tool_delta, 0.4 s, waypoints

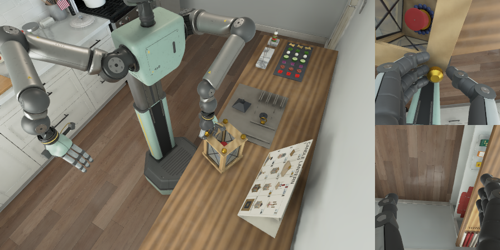R -505 765 431, 0 100 0, 94 -1 -33, 126, tips 0 -75 145, 23 74 147, 0 74 147, -23 74 147. L 48 967 668, 0 100 0, -67 0 -74, 26, tips 0 23 145, 23 -21 146, 0 -21 146, -23 -21 146. Base. Camera 1188, -5 80 60, 100 6 0

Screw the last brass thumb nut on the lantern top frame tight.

R500500500m500500500r500500500 L499492499500500396499t500500500i500500500m500500500r500500500 B500500500
